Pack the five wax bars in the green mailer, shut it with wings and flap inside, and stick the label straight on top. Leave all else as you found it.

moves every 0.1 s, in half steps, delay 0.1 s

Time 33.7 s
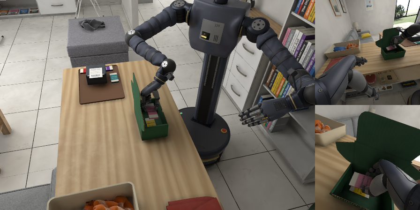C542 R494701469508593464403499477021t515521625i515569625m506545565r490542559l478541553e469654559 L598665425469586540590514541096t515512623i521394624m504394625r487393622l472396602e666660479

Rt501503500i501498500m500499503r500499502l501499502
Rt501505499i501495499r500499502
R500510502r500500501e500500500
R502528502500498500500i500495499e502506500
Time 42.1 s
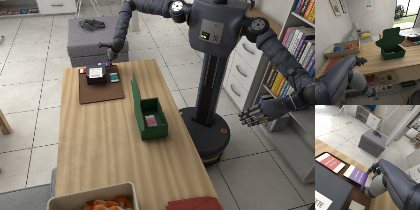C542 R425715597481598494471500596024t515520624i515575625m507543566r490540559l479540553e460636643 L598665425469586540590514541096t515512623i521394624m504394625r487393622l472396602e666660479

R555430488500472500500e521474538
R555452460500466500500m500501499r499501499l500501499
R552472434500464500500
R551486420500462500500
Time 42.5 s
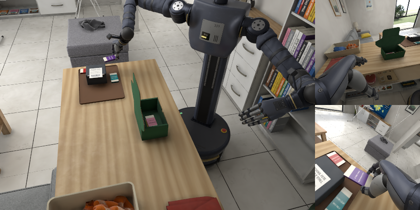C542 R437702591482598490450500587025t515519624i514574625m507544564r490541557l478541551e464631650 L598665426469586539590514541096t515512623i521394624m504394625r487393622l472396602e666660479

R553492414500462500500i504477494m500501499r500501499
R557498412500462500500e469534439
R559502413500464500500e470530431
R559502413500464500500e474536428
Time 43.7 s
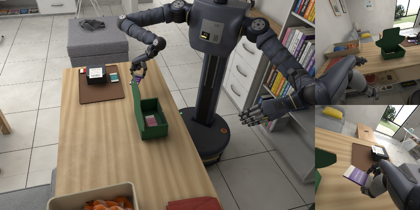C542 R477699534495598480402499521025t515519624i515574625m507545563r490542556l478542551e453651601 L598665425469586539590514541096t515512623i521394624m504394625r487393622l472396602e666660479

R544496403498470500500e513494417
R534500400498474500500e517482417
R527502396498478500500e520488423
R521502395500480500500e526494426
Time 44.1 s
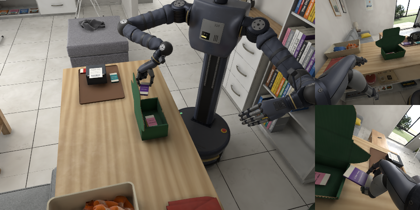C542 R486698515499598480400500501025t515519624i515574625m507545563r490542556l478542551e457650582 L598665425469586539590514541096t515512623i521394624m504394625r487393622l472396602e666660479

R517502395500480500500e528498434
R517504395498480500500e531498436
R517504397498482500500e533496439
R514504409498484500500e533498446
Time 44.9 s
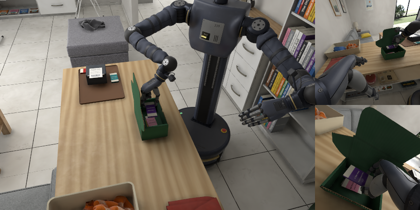C542 R494700475504598481403500476025t515519624i515574625m507545563r490542556l478542551e469648557 L598665425469586540590514541096t515512623i521394624m504394625r487393622l472396602e666660479

hold
R500500500
hold
R500514500
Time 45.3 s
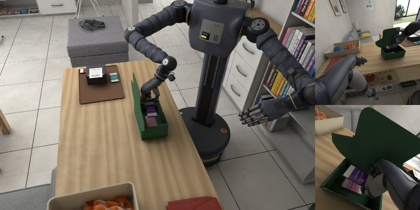C542 R494700476505598480403500476025t515519624i515574625m507545563r490542556l478542551e469648557 L598665425469586540590514541096t515512623i521394624m504394625r487393622l472396602e666660479

R500542502
R500568502498502500500
R500584500t503523495r500501499
R500576500e510532501
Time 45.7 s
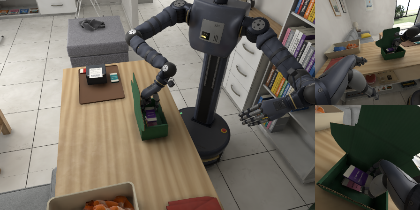C542 R494710476504598480403500477025t515519624i515574625m507545563r490542556l478542551e470653557 L598665425469586540590514541096t515512623i521394624m504394625r487393622l472396602e666660479

R502550500
R500524500
R500510502
R500502502500500498500
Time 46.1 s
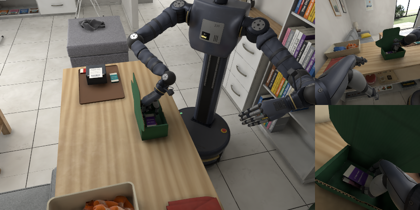C542 R494720475504598479403500477026t515519624i515574625m507545563r490543556l478542551e472658557 L598665425469586540590514541096t515512623i521394624m504394625r487393622l472396602e666660479

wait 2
Rt501512498i501488498
Rt499500500i500499500
Rt500499500i500501500
Rt500498500i500503500
Rt500497500i500504500
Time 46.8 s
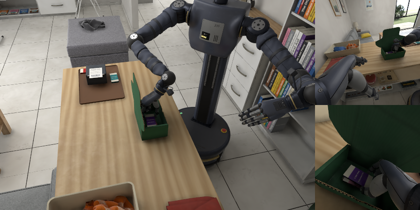C542 R494720476505598480403500477029t515517625i515576625m507545563r490543556l478542551e472658557 L598665425469586540590514541096t515512623i521394624m504394625r487393622l472396602e666660479

Rt500492500i500508500m500499503r500499502l500499501
Rt500492500i500507500m500499507r500496503l500500503
Rm500498507r500499505l500499503
Rm500500506r500499503l501498506
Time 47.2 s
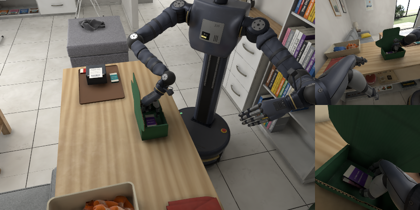C542 R494720476505598480403500477039t515510625i515584625m507544568r490540558l478541553e472658557 L598665425469586540590514541096t515512623i521394624m504394625r487393622l472396602e666660479

Rm500500505r500500506
R500492500l500500503
R500482500r500500504l500500502
R500456500
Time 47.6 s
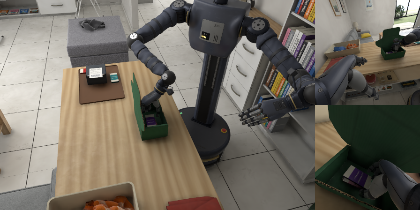C542 R494719476505598480403500477041t515508625i515585625m507543574r490540565l478540558e472658557 L598665425469586540590514541096t515512623i521394624m504394625r487393622l472396602e666660479

R500422500e488460499
R499406514e481454506
R495414540500504500500e474460522
R490438567502508500500e467472539
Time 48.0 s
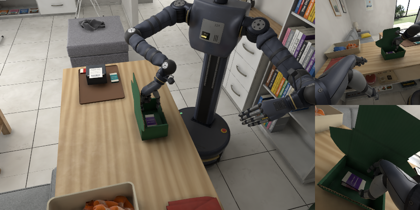C542 R494705476505598479403500477041t515508625i515585625m507543574r490540566l478539559e469651558 L598665425469586540590514541096t515512623i521394624m504394625r487393622l472396602e666660479

R487458587502510498500e464482553
R484474599502512498500e463490563
R481476603502514498500e464492569
R474480600504516498500e468488570
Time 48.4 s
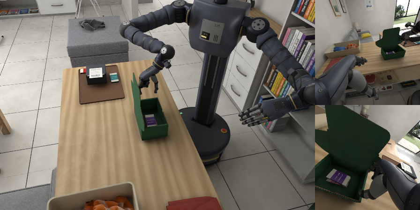C542 R490694497504598479401501485041t515508625i515585625m507543574r490540566l478539559e461646569 L598665425469586540590514541096t515512623i521394624m504394625r487393622l472396602e666660479

R458486595504520498500e468476578
R439490585504524498500e471466580
R422496572506528499500e477474578
R413500561506530497500
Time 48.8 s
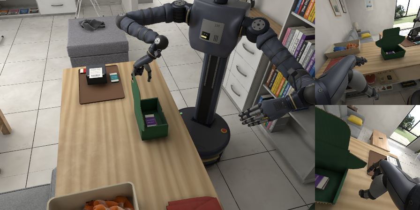C542 R479690517502598481400502501041t515508625i515585625m507543574r490540566l478539559e454642586 L598665425469586540590514541096t515512623i521394624m504394625r487393622l472396602e666660479

R409502555504532496500
R407504553504532498500
R407502553506532499500
R409502553506532499500
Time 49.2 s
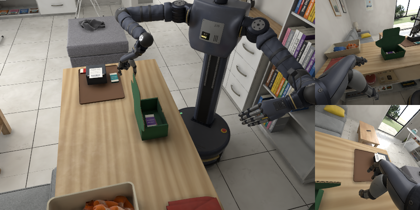C542 R459691529500599484403504525041t515508625i515585625m507543574r490540566l478539559e452640602 L598665425469586540590514541096t515512623i521394624m504394625r487393622l472396602e666660479

R407502553504532498500e500486550
R407502553504532498500
R407500553504532498500
R409502553504532498500
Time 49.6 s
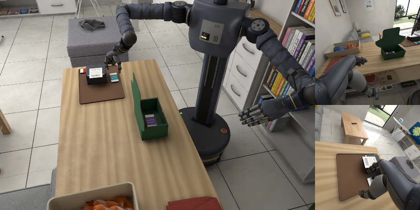C542 R439691540499599488412505548041t515508625i515585625m507543574r490540566l478539559e452638613 L598665425469586540590514541096t515512623i521394624m504394625r487393622l472396602e666660479

R409502553504532498500
R407502553504532498500
R407502553504532498500e501494508
R409506553504532498500e500492500
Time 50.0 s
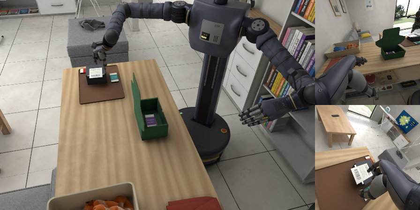C542 R418692552498600491427505568041t515508625i515585625m507543574r490540566l478539559e452638618 L598665425469586540590514541096t515512623i521394624m504394625r487393622l472396602e666660479

R411512555504532498500
R415522557504530498500
R419532558504530500500
R427544560504530500500
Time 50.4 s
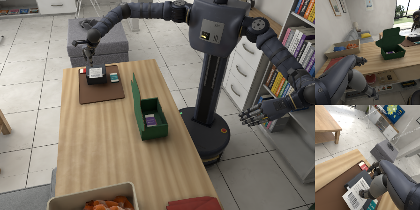C542 R401695563499600494443504582041t515508625i515585625m507543574r490540566l478539559e452638616 L598665425469586540590514541096t515512623i521394624m504394625r487393622l472396602e666660479

R433552561504530498500
R443558563504530498500
R454564568504532500500
R469560564504530500500
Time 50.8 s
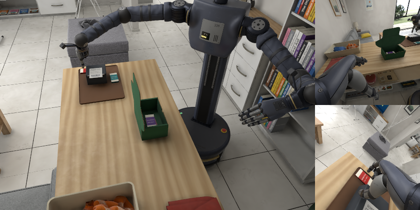C542 R386705577500600497463503593041t515508625i515585625m507543574r490540566l478539559e452642610 L598665425469586539590514541096t515512623i521394624m504394625r487393622l472396602e666660479

R484548549504524500500
R494530530502514500500
R499512512502506500500
R500502502
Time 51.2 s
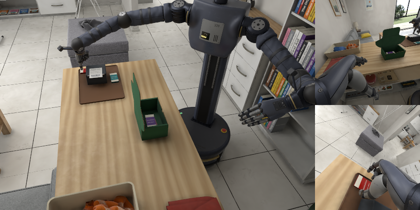C542 R381716588500600500481500598041t515508625i515585625m507543574r490540566l478539559e453647605 L598665425469586539590514541096t515512623i521394624m504394625r487393622l472396602e666660479

hold
hold
R500516500t500504500i500496500
R500532502
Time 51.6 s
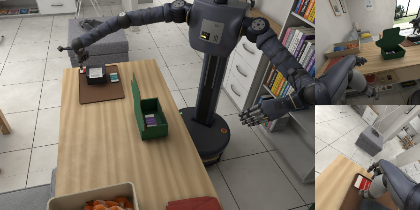C542 R381717588500600500481500598041t515508625i515585625m507543574r490540566l478539559e453648604 L598665425469586540590514541096t515512623i521394624m504394625r487393622l472396602e666660479

R500540500t500504500
R500538498t500505500i500494500
R503526490t500501500i500499500
R503512484i500501500
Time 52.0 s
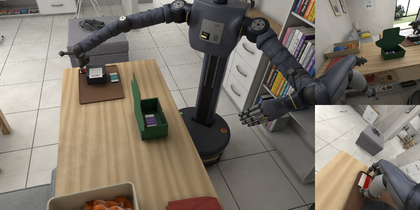C542 R381725588500600500481500598032t515514625i515578625m507543574r490540566l478539559e454652600 L598665425469586540590514541096t515512623i521394624m504394625r487393622l472396602e666660479

R503510486
R503512490
R500512494
Ri500495500
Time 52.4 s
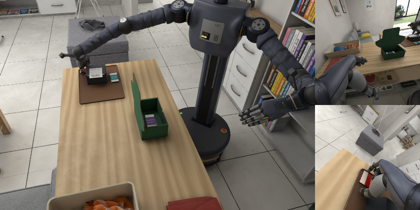C542 R382726586499600501482499598036t515513625i515585625m507543574r490540566l478539559e454653597 L598665425468586540590514541096t515512623i521394624m504394625r487393622l472396602e666660479

Ri500494500
hold
Rt500504500i500498501
R500510496494502498500t500511500i500499501
Rt500505499i501493500
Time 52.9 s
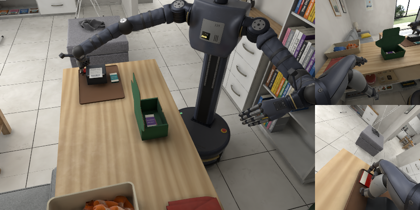C542 R381726586499600501482499598034t515515625i515585625m507543574r490540566l478539559e455654596 L598665425468586540590514541096t515512623i521394624m504394625r487393622l472396602e666660479

Rt501509499i502484499m500500497r500500497l501500498
R500512496496500498500t501514497i502476497
Rt501515497i502475497m500500497r500500497l501500497
Rt501516495i502473495m500500497r500500497
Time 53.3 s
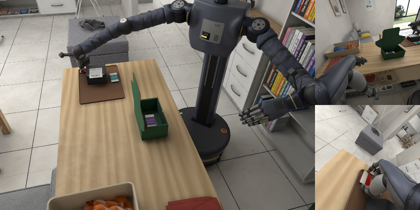C542 R381726587500600501483499599023t516525623i515581625m507544571r490540563l479539557e455654596 L598665426468586539590514541096t515512623i521394624m504394625r487393622l472396602e666660479

R503508490t501516496m500500497l501500498
R503486490t501515496m500500497r500500497l500500498
R503458492496498498500m500500497l500500498
R502426496496490500500t501514496i503476495m500500497r500501497l500500498
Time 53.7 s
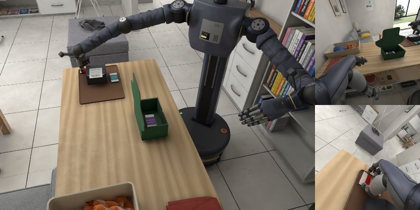C542 R381724586500600500482500598012t516530623i515570624m507544567r490540560l479539555e454653598 L597665426469586539590514541096t515512623i521394624m504394625r487393622l472396602e666660479

R505410506498480500500t500509498i501489498m500500497l500501498
R522418498498472500500t498484505i498514505m500500506r500500505l500499504e499450586
R531444489498472500500l500499505e499462564
R521478492
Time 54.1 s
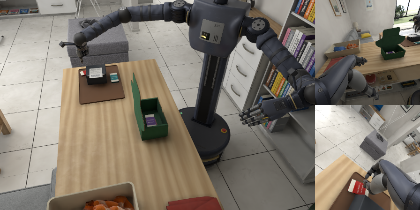C542 R385706585500600498466502594005t515533623i516562624m507543568r491540561l479539555e452643613 L598665426469586539590514541096t515512623i521394624m504394625r487393622l472396602e666660479

Rm500500502r500500502
Rm500500502r500500502l500500502
R498500500m500500502
Rm499500502
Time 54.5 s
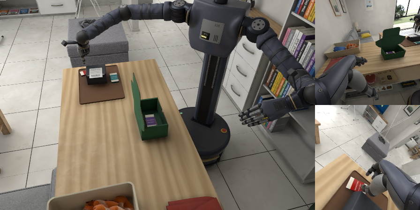C542 R386705585501600498463502593018t515524625i515570626m507543573r490540565l478539559e453641617 L598665425469586540590514541096t515512623i521394624m504394625r487393622l472396602e666660479

Rr500500501
Ri500501500
R491510491502496496500t501491500i500509500
R479524482507490491500t500488500i499512500
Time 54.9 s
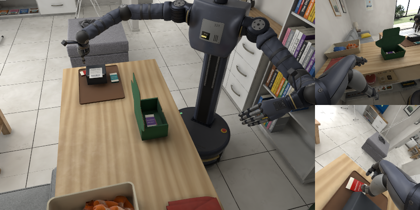C542 R386705585501600498463502593019t515523625i515571626m506543574r490540566l478539560e453641617 L598665425469586540590514541096t515512623i521394624m504394625r487393622l472396602e666660479

R481544482509488489500
R489560487507488489500i500504500
R494548496504492494500
R498520500
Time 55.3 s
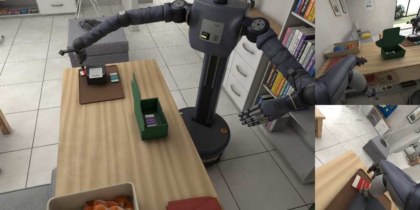C542 R383715581510599504455501589036t515512625i515582626m506543574r490540566l478539560e452646605 L598665425469586540590514541096t515512623i521394624m504394625r487393622l472396602e666660479

hold
hold
R500514500
R500528498
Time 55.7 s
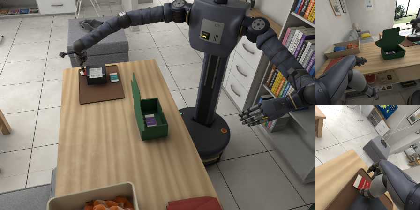C542 R383717582509599505455500589036t515512625i515582626m506543574r490540566l478539560e453647604 L598665425469586539590514541096t515512623i521394624m504394625r487393622l472396602e666660479

R500538498
R500540500
R500530500
R500518500
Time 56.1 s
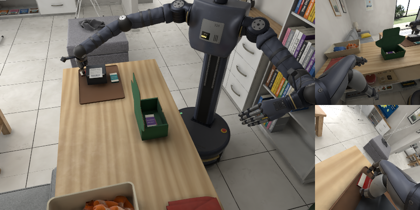C542 R383724581509599505455500589036t515512625i515582626m506543574r490540566l478539560e454651600 L598665425469586540590514541096t515512623i521394624m504394625r487393622l472396602e666660479

R500508500
hold
hold
hold
R500504500500500498500t500509500i500492500
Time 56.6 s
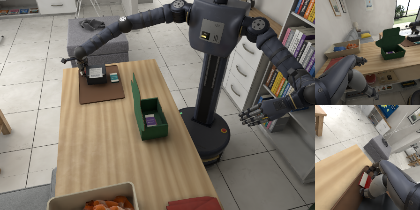C542 R383726581509599505455500589036t515512625i515582626m506543574r490540566l478539560e454652599 L598665425469586540590514541096t515512623i521394624m504394625r487393622l472396602e666660479

Rt500512500i500489500
Rt500506500i500489500
R500506500t501500500i500497500
Rt501508498i501490498m500500499r500500499l501500499
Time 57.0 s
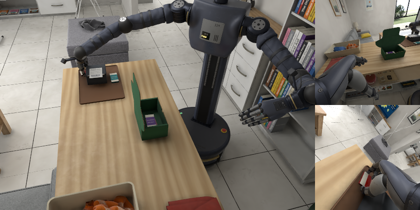C542 R383726582509599505455500589027t515518625i515576626m506543574r490540566l478539560e454653598 L598665425469586540590514541096t515512623i521394624m504394625r487393622l472396602e666660479

Rt502518496i502482496m501500497r500500497l501501497
R500502498t502524494i503475494
R500488498i503476494m500500497r500500497l501500497
R500468500i503476494m500500497r500500497l500500498
R500444502t501523494i503476494m500500497l500500498
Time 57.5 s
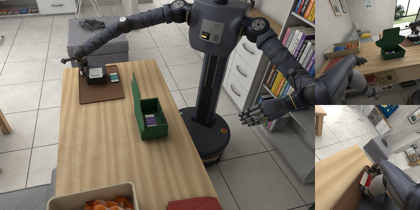C542 R383726581510599505455500589024t515520624i515575625m507543571r491540563l479539556e454652599 L598665425469586540590514541096t515512623i521394624m504394625r487393622l472396602e666660479

R504426500m500500497r500500497l500500498
R519420492500496500500e493458542
R538424481500490500500t502523494m500500497r499500497l500501498e496456554
R563438467498484498500
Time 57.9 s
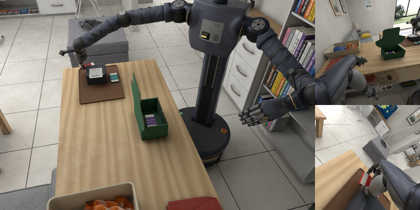C542 R384711581509599505454500589024t514521624i515575625m506543567r491540559l479539554e452645606 L598665425469586540590514541096t515512623i521394624m504394625r487393622l472396602e666660479

R584452449498480498500t503519495m500501497r500501498l500501498
R596466434498476498500
R594478428500474498500t499483505i500507502m500500507r500500506l500499505 L502504494
R571490442500478498500i498514504
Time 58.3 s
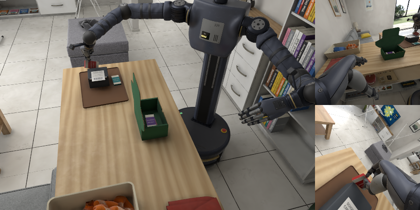C542 R400699573508600506442500581000t516541619i517558622m506544563r490541557l478541552e452639617 L598665426469586539590514540096t515512623i521394624m504394625r487393622l472396602e666660479

R532498477i498513503
R508502499m500500502r500500502l500500502 L498496504
Rm500500502r500500502l500500502
Ri500499500m500500502r500500502
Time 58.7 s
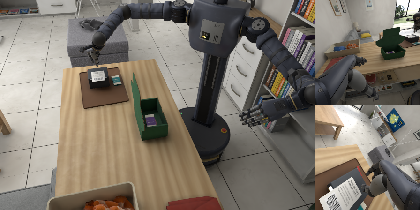C542 R409698566507599507434500575018t515524624i515571625m506543571r490540563l478539557e452639617 L598665425469586540590514541096t515512623i521394624m504394625r487393622l472396602e666660479

R500500498m500500502r500500502
R499500508t500496500i500503500m500500502l501500501
R493500540i500504500
R486500571
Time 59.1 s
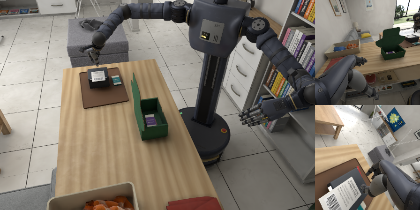C542 R409698566508599507434500575020t515522624i515571625m507543574r490540566l478539559e453639618 L598665425469586540590514541096t515512623i521394624m504394625r487393622l472396602e666660479

R482500593
R481500603
R481500607
R481500603
